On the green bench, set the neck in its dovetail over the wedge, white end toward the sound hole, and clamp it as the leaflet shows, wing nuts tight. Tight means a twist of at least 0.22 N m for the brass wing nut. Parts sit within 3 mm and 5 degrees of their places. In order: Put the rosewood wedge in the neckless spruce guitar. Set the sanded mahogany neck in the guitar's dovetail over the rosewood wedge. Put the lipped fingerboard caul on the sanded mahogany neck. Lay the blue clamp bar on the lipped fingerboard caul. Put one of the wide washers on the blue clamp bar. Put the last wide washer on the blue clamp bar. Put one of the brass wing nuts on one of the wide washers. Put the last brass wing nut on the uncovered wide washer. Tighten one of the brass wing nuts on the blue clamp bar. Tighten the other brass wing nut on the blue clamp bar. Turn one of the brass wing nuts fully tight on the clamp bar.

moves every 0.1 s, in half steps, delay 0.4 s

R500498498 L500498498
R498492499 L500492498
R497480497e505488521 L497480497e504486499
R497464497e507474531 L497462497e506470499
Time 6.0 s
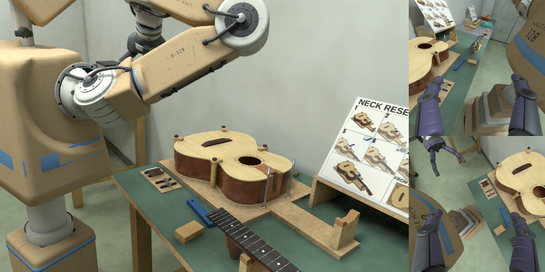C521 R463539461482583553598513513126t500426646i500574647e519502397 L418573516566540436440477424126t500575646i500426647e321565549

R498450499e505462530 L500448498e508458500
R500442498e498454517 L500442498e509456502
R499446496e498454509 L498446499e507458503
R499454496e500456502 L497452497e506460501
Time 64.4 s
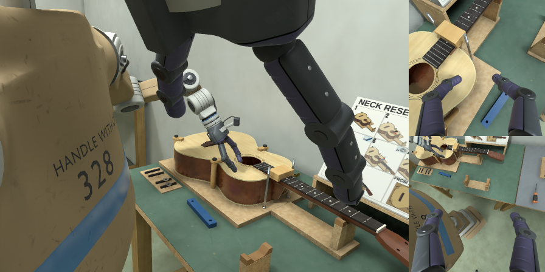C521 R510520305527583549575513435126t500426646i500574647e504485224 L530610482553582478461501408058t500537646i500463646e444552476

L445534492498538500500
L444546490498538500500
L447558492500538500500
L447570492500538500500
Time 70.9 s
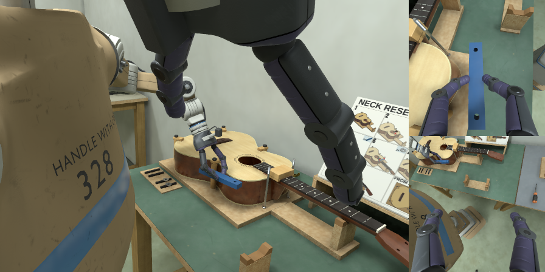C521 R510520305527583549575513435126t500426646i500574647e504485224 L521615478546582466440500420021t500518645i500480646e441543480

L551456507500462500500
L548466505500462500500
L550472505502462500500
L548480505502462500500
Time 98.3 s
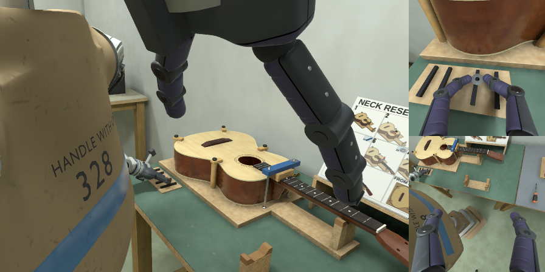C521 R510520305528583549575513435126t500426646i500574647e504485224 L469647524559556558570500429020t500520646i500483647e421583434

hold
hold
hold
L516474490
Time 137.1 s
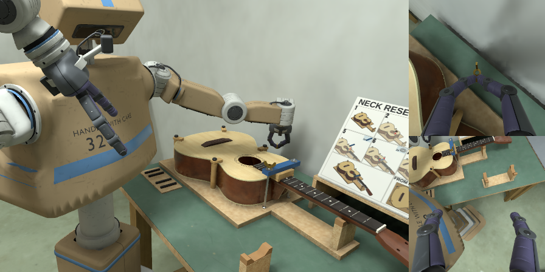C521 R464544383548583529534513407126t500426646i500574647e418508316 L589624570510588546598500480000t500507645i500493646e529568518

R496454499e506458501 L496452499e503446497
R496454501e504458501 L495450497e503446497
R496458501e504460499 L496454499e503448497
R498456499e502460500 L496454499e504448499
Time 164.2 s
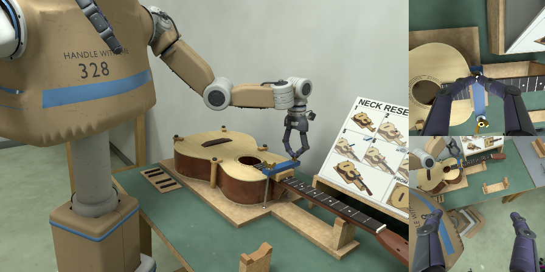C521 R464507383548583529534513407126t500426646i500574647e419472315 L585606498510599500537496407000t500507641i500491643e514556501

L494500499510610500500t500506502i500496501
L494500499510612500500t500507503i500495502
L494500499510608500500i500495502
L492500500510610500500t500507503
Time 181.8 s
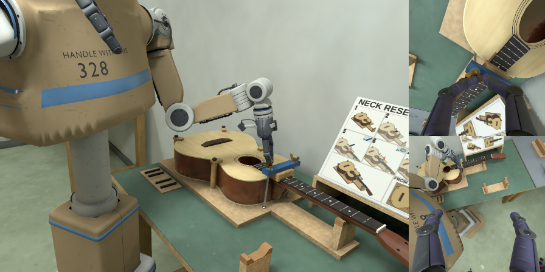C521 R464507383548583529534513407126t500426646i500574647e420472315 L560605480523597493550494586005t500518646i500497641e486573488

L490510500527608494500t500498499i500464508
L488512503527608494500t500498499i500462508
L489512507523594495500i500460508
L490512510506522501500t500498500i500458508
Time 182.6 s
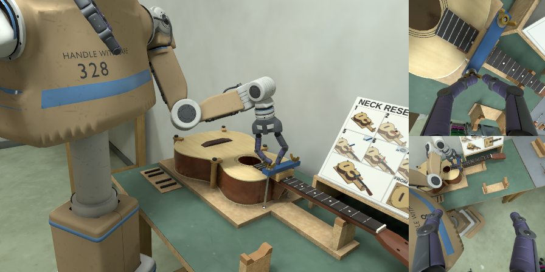C521 R464508382548583529534513407126t500426646i500574647e419472315 L561604478524597494587476456009t500518646i500493644e490569481

Li500529497
Li500520497
Li500510498
L499496502494476501500t500513500i500491499
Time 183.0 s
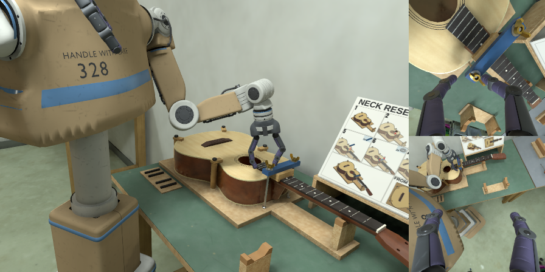C521 R464507383548583529534513407126t500426646i500574647e419472315 L559606480523597494596476486043t500517646i500457650e488571483

L499496502485436506500t500516500i500485499
L499496502477404507500
L499498502475394506500
L499498502473390506500i500497500
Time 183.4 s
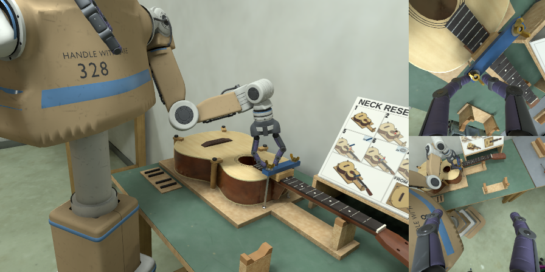C521 R464507382548583529534513407126t500426646i500574647e419472315 L559606480523597494596476488020t500518646i500482647e487571484

L499498502473392506500
L499498502473392506500
L499498502473392508500
L499498502473390508500
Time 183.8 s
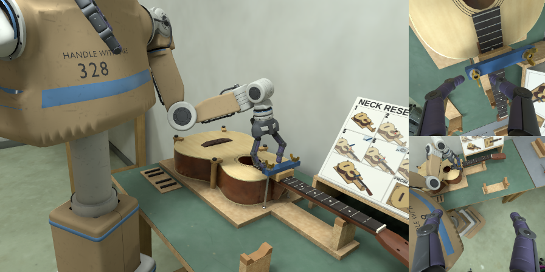C521 R464507382548583529534513407126t500426646i500574647e419472315 L559606480523597494583484554050t500533646i500467646e486573487

L499498502475392506500
L499498502475392506500
L499498502473390506500
L499496502473394506500
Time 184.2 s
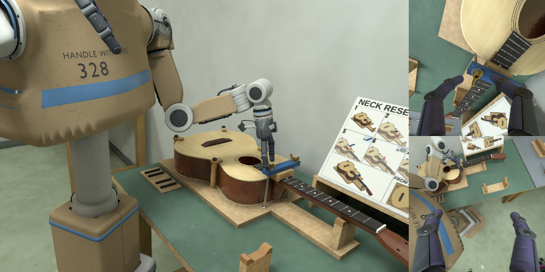C521 R464507382548583529534513407126t500426646i500574647e419472315 L559606480523597493520502598050t500534646i500466647e485574492

L497498503473394506500
L497498503473394508500
L498498500473392508500
L500498502475392506500
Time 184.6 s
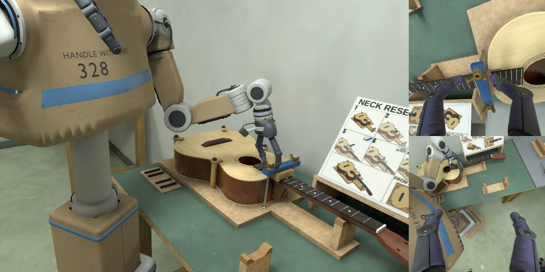C521 R464507383548583529534513407126t500426646i500574647e419472315 L560606480524597494445519582050t500534646i500466647e484575496

L499498502475392506500
L499498502473392506500
L498496500473394506500
L498498500473392508500
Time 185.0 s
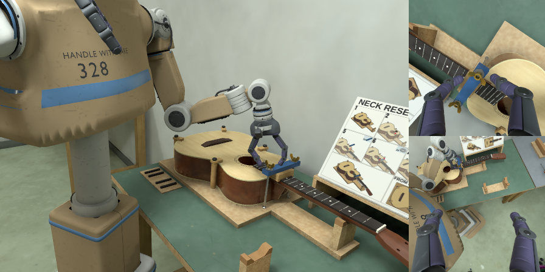C521 R464507383548583529534513407126t500426646i500574647e419472315 L559606480523597494404524516050t500534646i500466647e485575501

L499498502475392508500
L499498502475392508500
L499496502475392506500
L498496500473392506500
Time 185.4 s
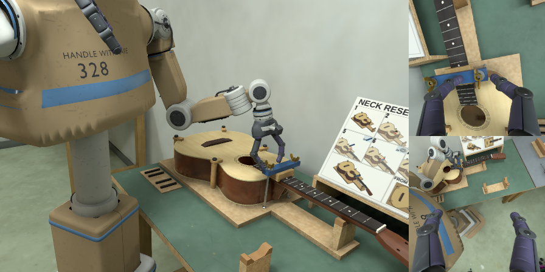C521 R464507383548583529534513407126t500426646i500574647e419472315 L559606480524597494421516440050t500534646i500466647e487575504

L497498503473392506500
L497498503475392508500
L499498502475394508500
L500496500473392506500
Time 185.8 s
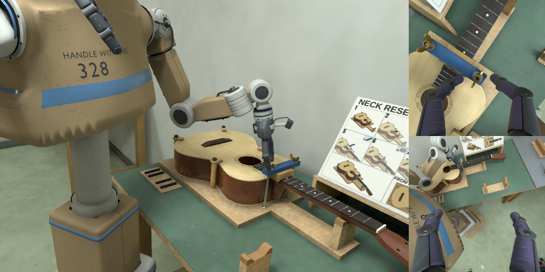C521 R464507383548583529534513407126t500426646i500574647e419472315 L560606480523597494486498401050t500534646i500466647e490573508

L498498500473392506500
L499498502475390508500
L499498502475394508500
L499496502479414507500
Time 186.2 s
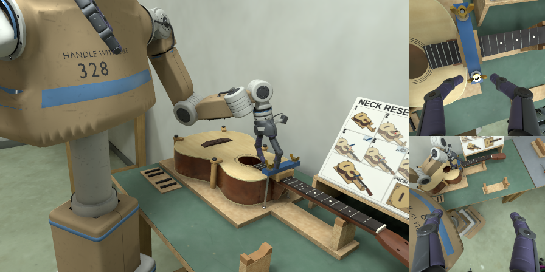C521 R464507383548583529534513407126t500426646i500574647e419472315 L560606480523597494559481422050t500534646i500466647e493572511

L498496500488458503500
hold
L496498501500500500500
hold
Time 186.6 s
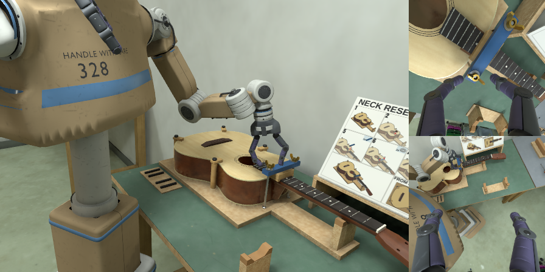C521 R464507383548583529534513407126t500426646i500574647e419472315 L560606480523597494596476489050t500534646i500466647e497570513

hold
hold
L499498502502508500500t500494500i500506500
L497498503506524499500t500488500i500512500
L497500503514558497500t500487500i500512500
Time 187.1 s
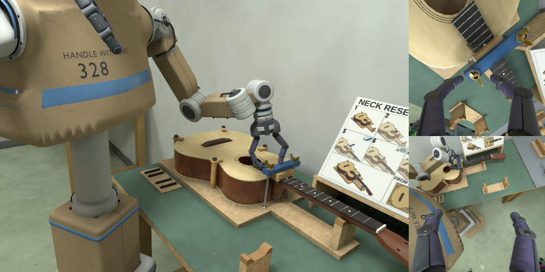C521 R464507383548583529534513407126t500426646i500574647e419472315 L559606480523597494597477500050t500534646i500466647e497569513

L499498502521588493500t500489500i500512500
L498498500525602492500t500493498i500510497
L496498501525606492500t500497500i500504500
L498498500525608492500t500494498i500509497
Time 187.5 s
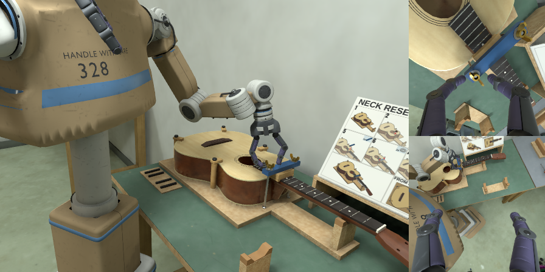C521 R464507383548583529534513407126t500426646i500574647e419472315 L559606480523597494595476480032t500524646i500475647e496570513

L499498502527608492500t500489496i500515495
L498498500527608492500t500483493i500523490
L496496501525606492500t500487495i500516493
L496496501525608492500t500494498i500508497
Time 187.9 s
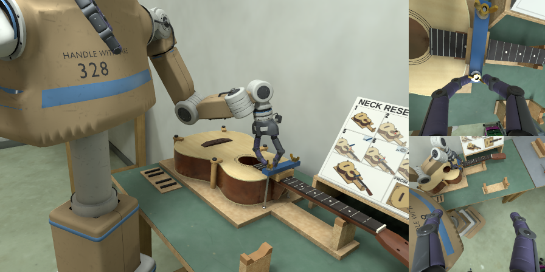C521 R464507383548583529534513407126t500426646i500574647e419472315 L559606480523597494553482417020t500518646i500482646e492572510

L496498501525606494500t500499500i500504499
L496498501525606494500t500501501i500500501
L497498503527608492500t500503502i500498501
L497500503525608492500t500504502i500496502
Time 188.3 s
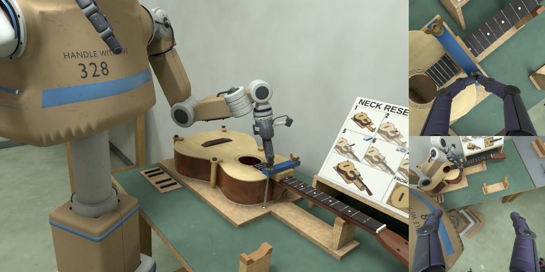C521 R464507383548583529534513407126t500426646i500574647e419472315 L560606480524597494479499402001t500509643i500491643e489574507

L497500503525608494500t500504502i500496502
L497502505527608494500t500505502i500496502
L497502505527608492500t500506502i500497501
L497502505525606494500
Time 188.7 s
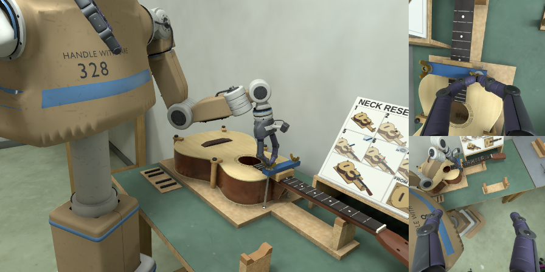C521 R464507382548583529534513407126t500426646i500574647e419472315 L560605480524597494418517446003t500510644i500490644e486575504

L497504507525606494500t500506502i500498500
L499502506527608494500
L499500502525606492500t500499501i500501500
L500498502525606494500i500501500
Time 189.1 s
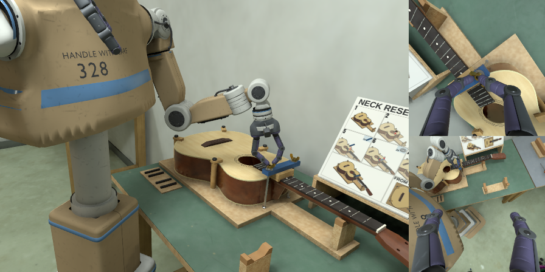C521 R464508382548583529534513407126t500426646i500574647e419472315 L559605479524597494406525521009t500511644i500486646e485575500

L499498502525608494500
L498498500527608492500
L498498500527606492500
L499498502525606492500
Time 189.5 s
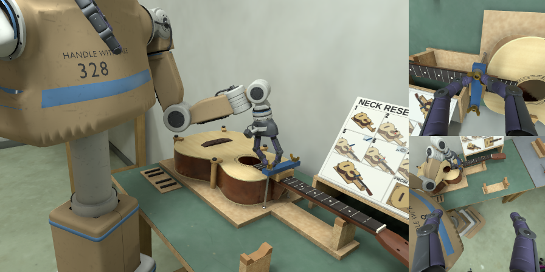C521 R464507383548583529534513407126t500426646i500574647e420472315 L559606480523597493450518585014t500515646i500484646e484575496

L499498502525608494500e510492473
L499498502527608494500
L499498502527606492500
L497498503525606492500
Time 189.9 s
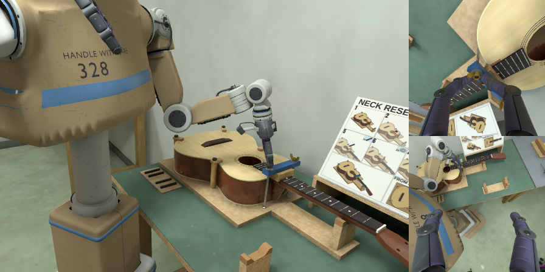C521 R464507383548583529534513407126t500426646i500574647e419472315 L559606480523597493524501597014t500515647i500484646e484574491

L497498503525608494500
L499498502527610494500
L499498502527606492500
L499498502525606492500
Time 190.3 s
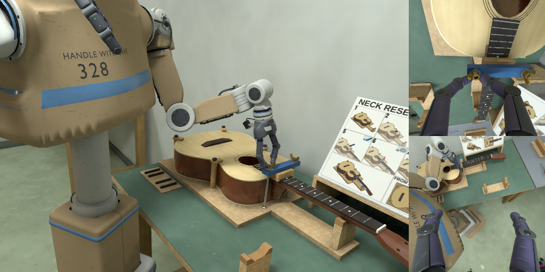C521 R464507382548583529534513407126t500426646i500574647e419472315 L559606480523597493584483552014t500515647i500484646e486573487

L499498502523594495500
L499496502504518499500
L499498502486446503500
L499498502484440504500
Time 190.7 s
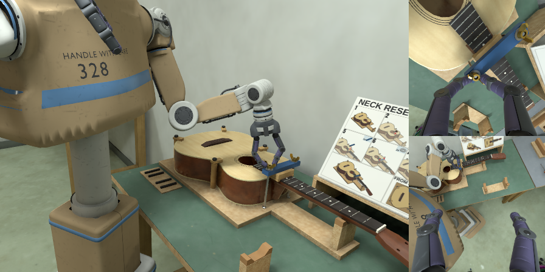C521 R464507382548583529534513407126t500426646i500574647e419472315 L559606480523597494594476474014t500515647i500485646e488570483

Lt500503500i500499501
hold
Li500499500
hold
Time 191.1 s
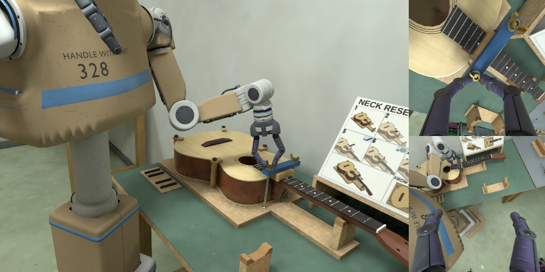C521 R464507383548583529534513407126t500426646i500574647e419472315 L559606480523597494596476484013t500514646i500484646e488571483

hold
L497496503490456502500t500511500i500489500
L497494503479412505500t500517500i500483500
L497494503473392508500
L499496502473392508500
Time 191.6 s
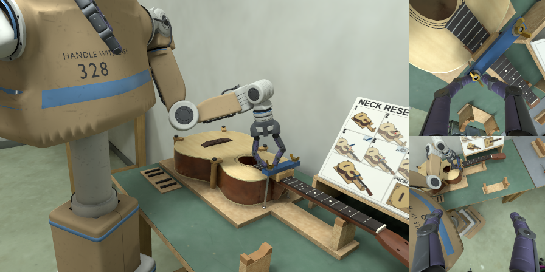C521 R464508382548583529534513407126t500426646i500574647e419472315 L559606480523597494596476486017t500517646i500483647e488571483

L500496502475392506500
L499498502475390506500
L499498502473392506500
L497498503473390508500
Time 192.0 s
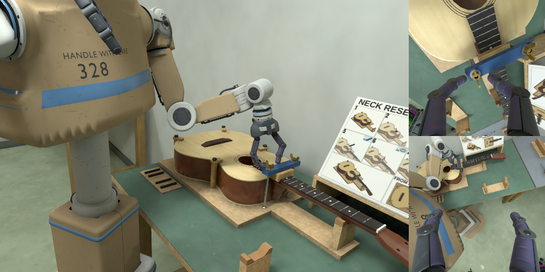C521 R464507383548583529534513407126t500426646i500574647e419472315 L559606480523597493588483544047t500533646i500469647e486572487

L499496502473392506500
L499498502473394506500
L499498502473390506500
L498498500475394508500
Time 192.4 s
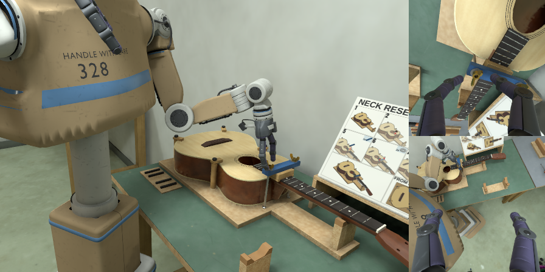C521 R464507383548583529534513407126t500426646i500574647e419472315 L559606480523597493530499595051t500534646i500466647e485574491

L499498502475394508500
L499498502473392506500
L499498502473392506500
L498498500473392506500
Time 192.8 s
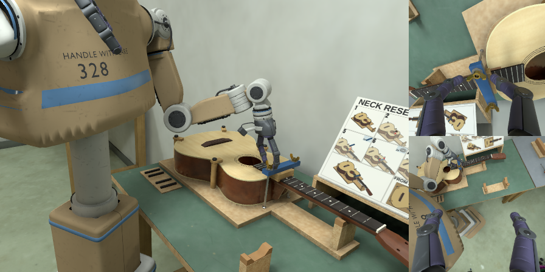C521 R464507383548583529534513407126t500426646i500574647e419472315 L559605480524597494454517587051t500534646i500466647e484575496

L498498500475394506500
L499498502475390506500
L499498502473392508500
L499498502473392508500
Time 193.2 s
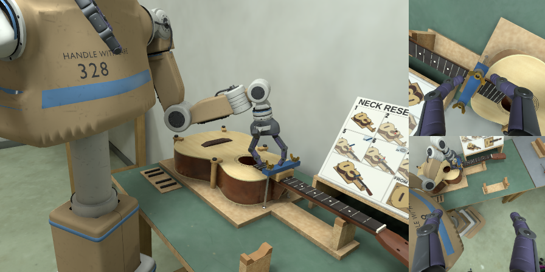C521 R464507383548583529534513407126t500426646i500574647e419472315 L559606480524597494407524526051t500534646i500466647e485575500

L498496500473392506500
L498496500475392506500
L498496500475394506500e510496510
L499498502473392506500
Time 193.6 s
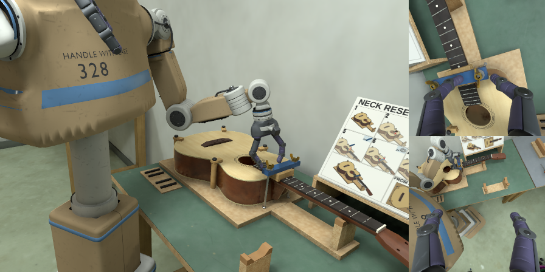C521 R464507383548583529534513407126t500426646i500574647e419472315 L559606480523597494416517449051t500534646i500466647e487575504

L499498502473390506500
L499498502473390508500
L498498500475394508500
L497498503475392508500
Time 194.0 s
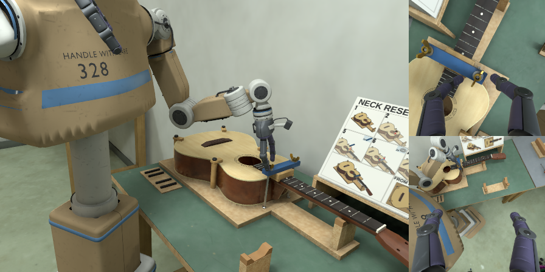C521 R464507383548583529534513407126t500426646i500574647e419472315 L559606480523597494476500403051t500534646i500466647e489574507

L496496501475392506500
L498496500473392506500
L499498502473394508500
L499498502475400508500
